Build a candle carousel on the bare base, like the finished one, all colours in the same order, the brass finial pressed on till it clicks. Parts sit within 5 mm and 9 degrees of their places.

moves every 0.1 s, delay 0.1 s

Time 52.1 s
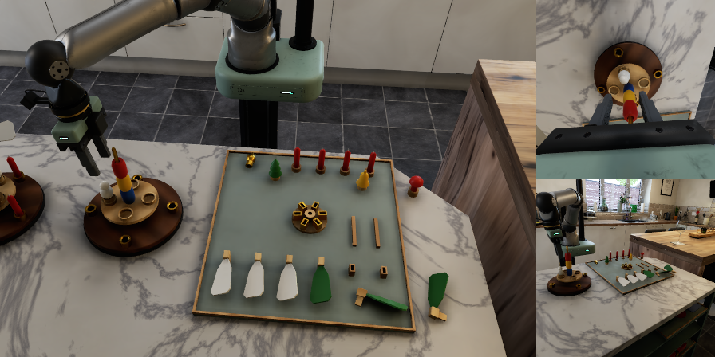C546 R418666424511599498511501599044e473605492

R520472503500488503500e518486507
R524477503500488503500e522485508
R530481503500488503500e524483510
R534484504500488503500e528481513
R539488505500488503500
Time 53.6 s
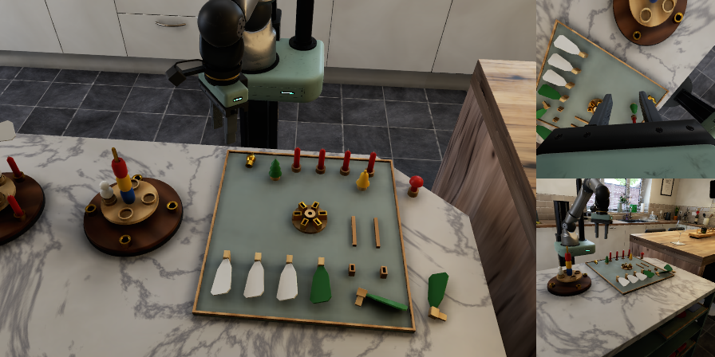C546 R485657431495600496444500583044e515581519

R550512505498488502500
R550513505498488502500
R550513504498488502500
R551512505498488502500
R551512505498488502500
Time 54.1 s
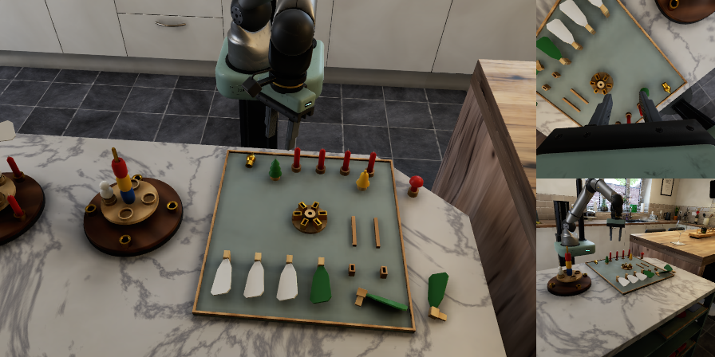C546 R513664434492599491426501567044e524581526

R551513505498488502500
R551513505498488502500
R550514504497488501500e520507507
R550514504497488501500
R550515505497487501500
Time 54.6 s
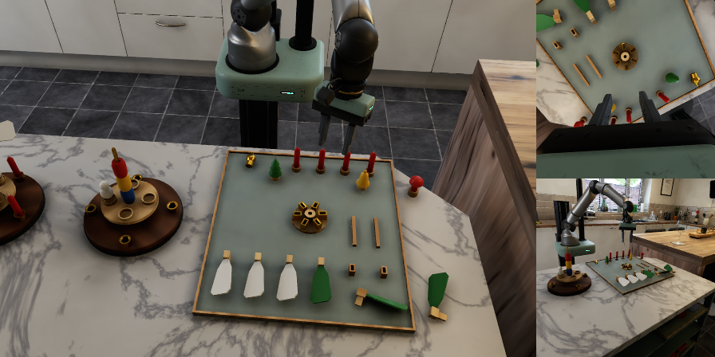C546 R541672436492598484412500548044e535584530

R550516505497487501500
R549516505497488501500
R549518504497488501500
R549521504497488501500
R546522504497488500500
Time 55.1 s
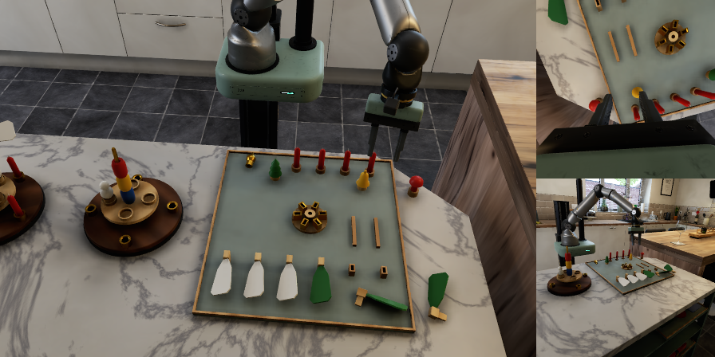C546 R569681439494597477403500526044e546591531

R542524503497488500500
R533523502498491500500
R522520502499495500500e514514499
R511513501
R504505500
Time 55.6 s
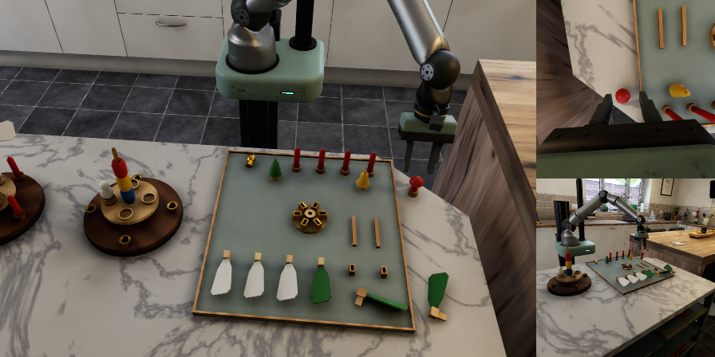C546 R587693440497596473401500510044e554599530

R501501500
hold
hold
R500505501500499500500
R500511501
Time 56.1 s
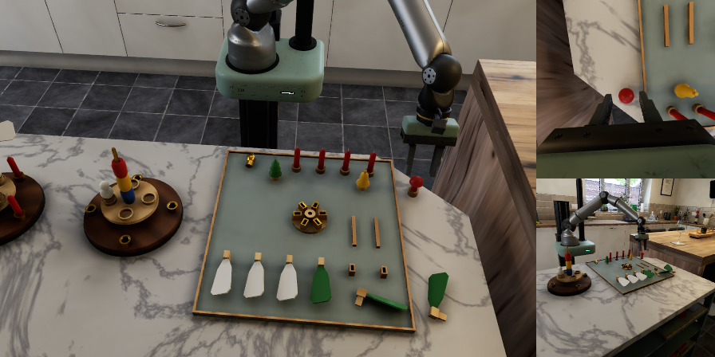C546 R588695440497596473400500510044e554599530

R500517500
R499519500
R499516500
R500510500
R500505500
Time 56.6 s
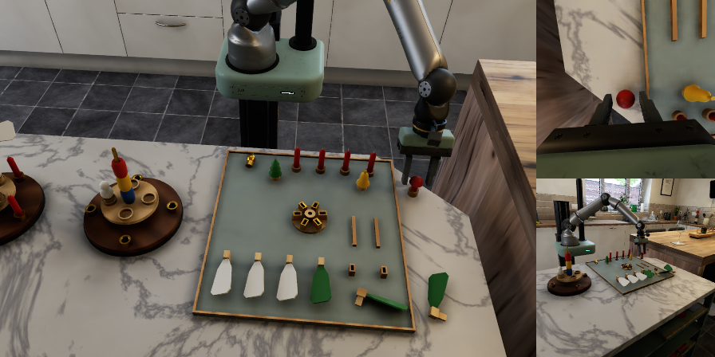C546 R588703440497596473400500509044e556603528

hold
hold
hold
R500500500500500500460
R500500500500500500460
R500500500500500500464
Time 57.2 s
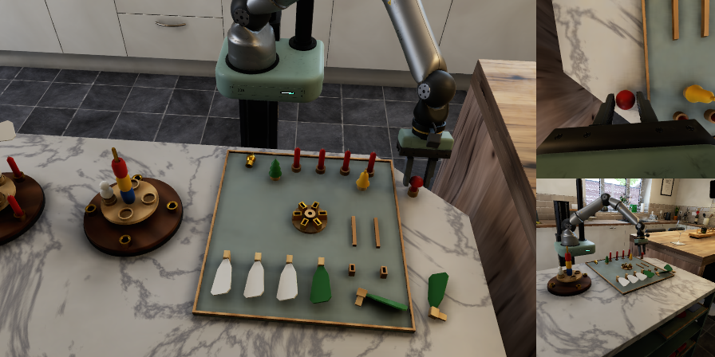C546 R588703440497596473400500509030e556603528

hold
R500495500
R500485500
R496477500
R489473500
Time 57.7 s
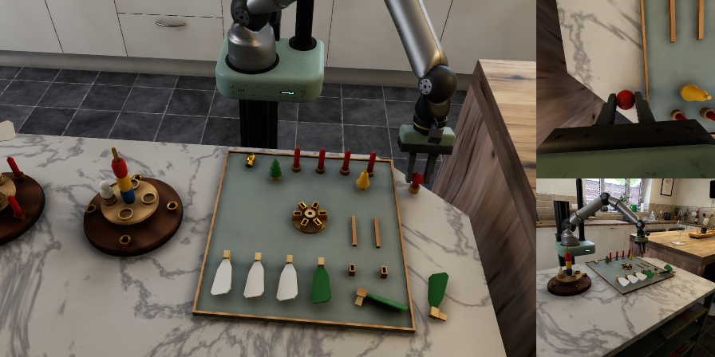C546 R587697440498596473400500509030e554600529

R480474499500501500500
R473476498500502500500
R466480498
R460484498500501500500
R454487498500501500500
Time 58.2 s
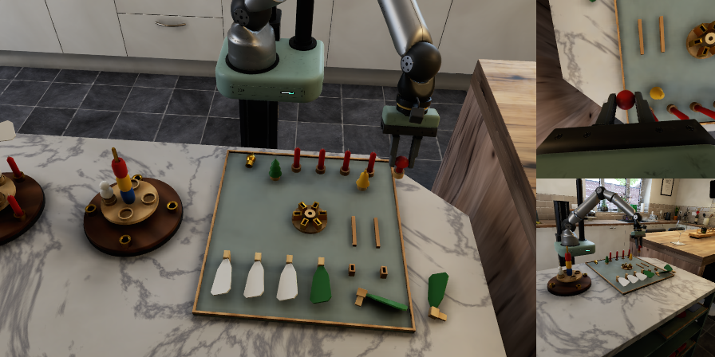C546 R571685440497596472401501511030e543589532

R451489497e479483503
R449492498500501501500
R449495498500502501500
R448496497500502500500
R448497497
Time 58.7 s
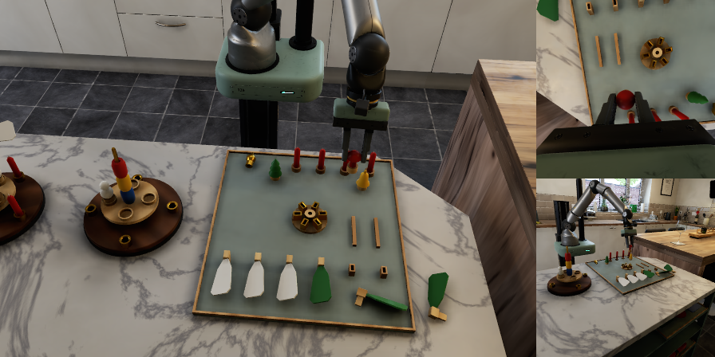C546 R543681438496596472401500514030e531580532

R448498498500501500500
R448499497
R448499497500502500500
R448499497
R449499498500501501500
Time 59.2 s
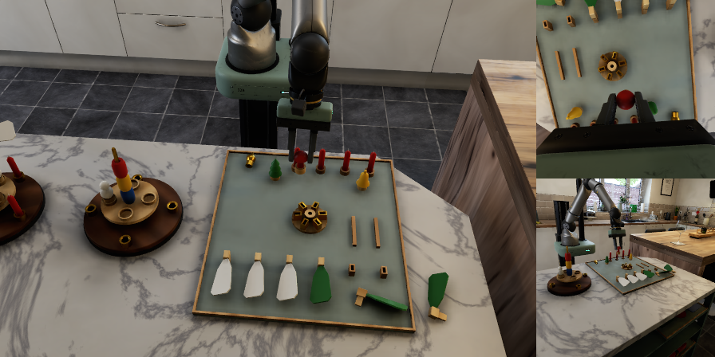C546 R514680437496596472401501516030e517576530

R449500498
R448500497500501500500
R447499497500502500500e483500492
R448499498
R449499498500501500500
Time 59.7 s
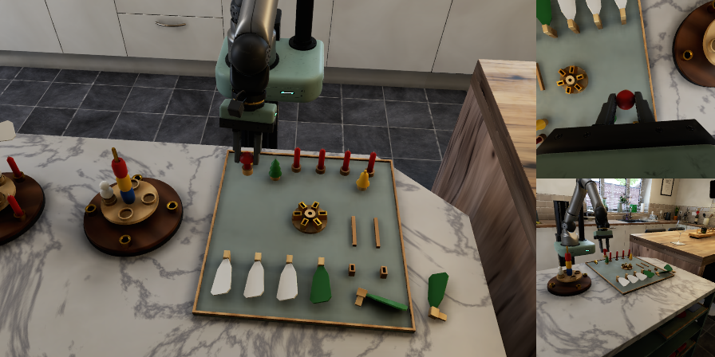C546 R485680436495596472402500518030e506575526

R448500497500502500500
R448500497
R449500497500501500500
R448500497500501500500
R448502498500501500500
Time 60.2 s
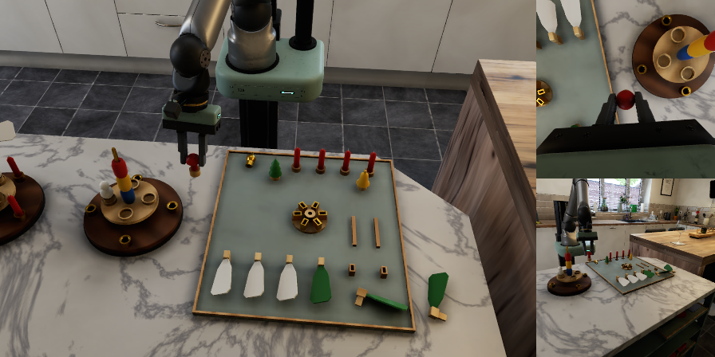C546 R455680434495596473402501520030e494577520

R448503498
R450503498500502500500e480511485
R454505498e482512484
R462507498
R472508499
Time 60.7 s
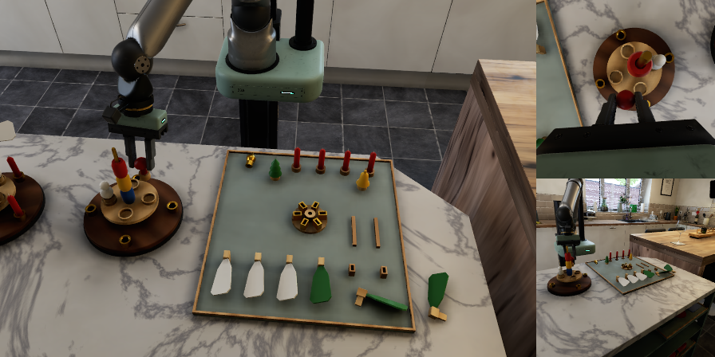C546 R429683433495596473402501522030e482583511

R485506500
R494503500
hold
hold
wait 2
R501503500
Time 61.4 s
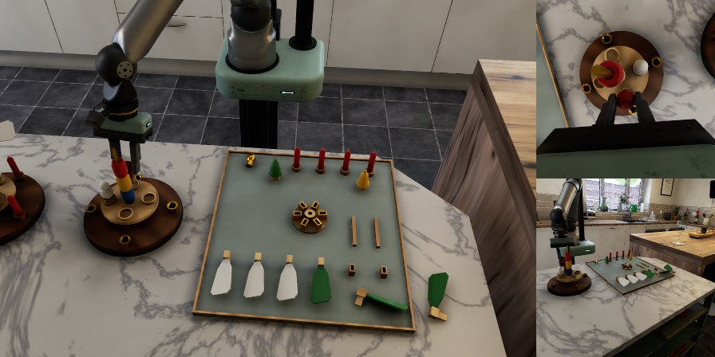C546 R425684433494596473403501522030e479584510

R501507500501500501500
R500508501
R500508500
R500507500
R500505500
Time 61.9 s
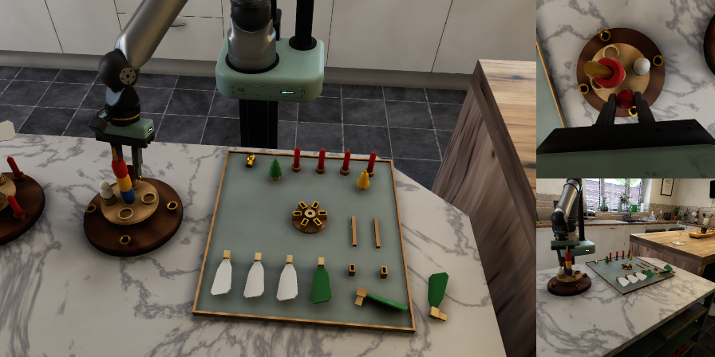C546 R425688433494596474403500522030e479586508

hold
hold
hold
R500500500500500500515
hold
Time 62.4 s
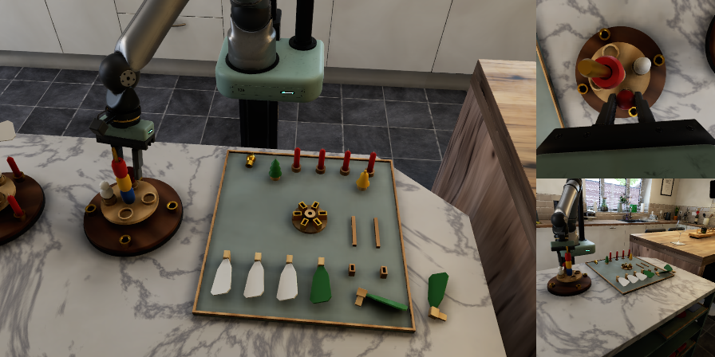C546 R425689433494596474403500522045e479586508

hold
hold
R500496500
R500487500
R503482500
R508482501
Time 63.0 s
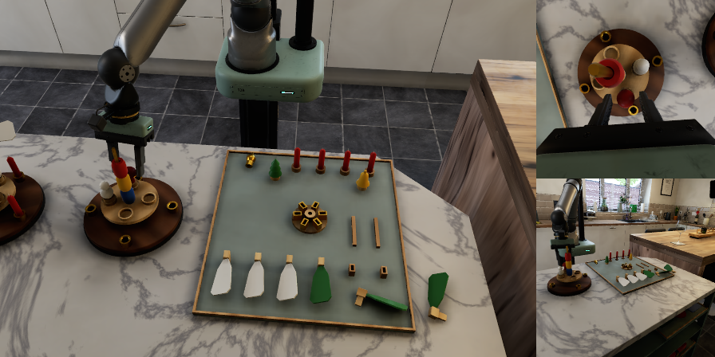C546 R426684434494596474402500522045e480584510

R519485501501498500500
R534490503503495499500
R546494503504494499500
R551497504505493499500
R553500505505492499500
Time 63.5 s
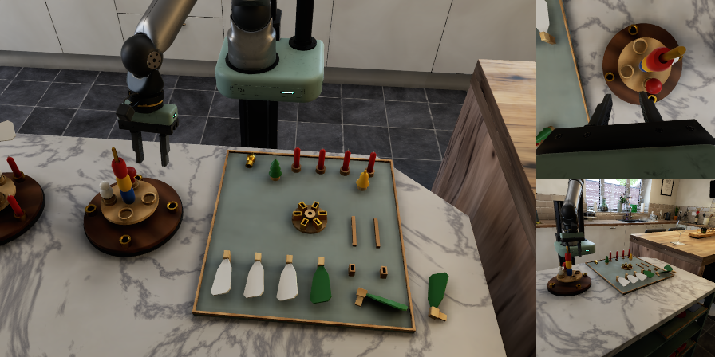C546 R446679435497598479401500513045e489579516

R553502505505492500500
R553502504505493500500e523498506
R553503504505493499500
R553503504505492500500
R552503504505492500500
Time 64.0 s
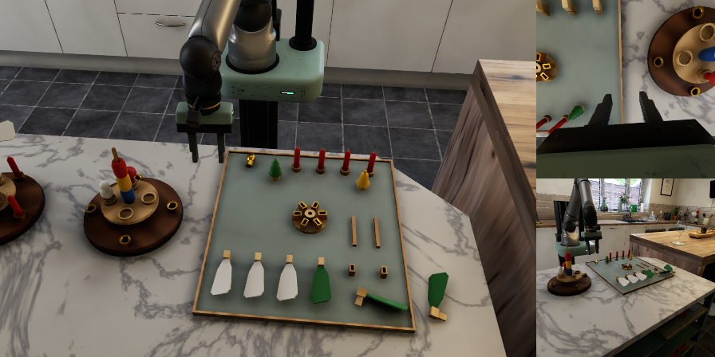C546 R475680437499599487400499499045e500578520

R554504505505492500500
R553504505505493500500
R552504504505493500500
R552504504505492500500
R552504505505492501500e522506498
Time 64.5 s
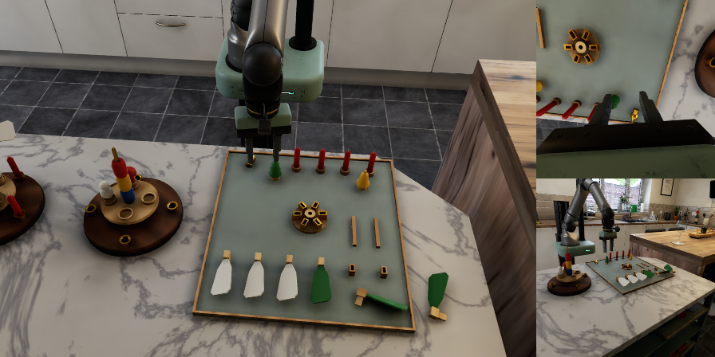C546 R505682440500600497401500484045e510579520

R552504504505493501500e524508497
R552505504505493501500
R552506504504492501500
R552506505504492501500
R552507505505493501500
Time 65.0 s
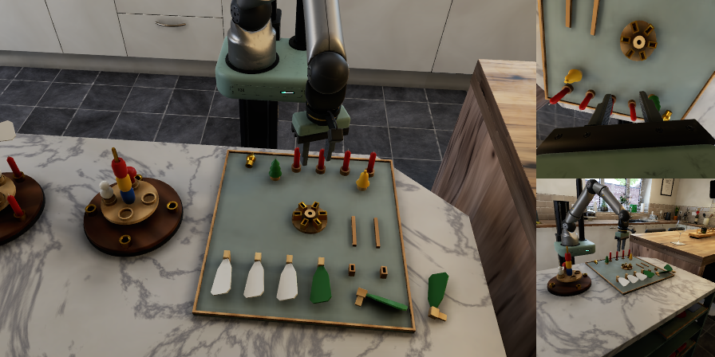C546 R534685442497600506405499469045e522585518

R550508504505493501500
R547510504504492501500
R538511504503494501500
R526511502502497500500
R515508501
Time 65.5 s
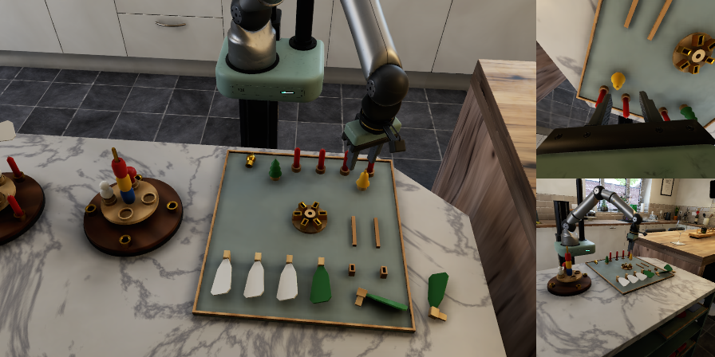C546 R557691444494599513409500459045e533593514

R506504501500500500500
hold
hold
hold
R499505499
R498512499e504505498
